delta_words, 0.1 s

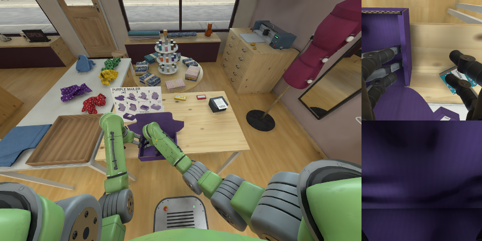R -150 772 377, -1 98 17, -100 0 -10, 126, tips 18 -96 131, 18 96 133, -18 96 133, -18 -96 133. L -288 653 323, -1 99 11, -100 0 -7, 71, tips 18 43 146, 18 -44 146, -18 -44 146, -18 43 147. Base. Camera 782, 0 79 61, 100 0 0

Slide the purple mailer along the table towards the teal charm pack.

R left 3 away 25 tipaway 0t500500500i500500500m500501500r500499500 L right 0 tipaway 0 open 1t500500500i500500500m500500500r500500499 B500500500
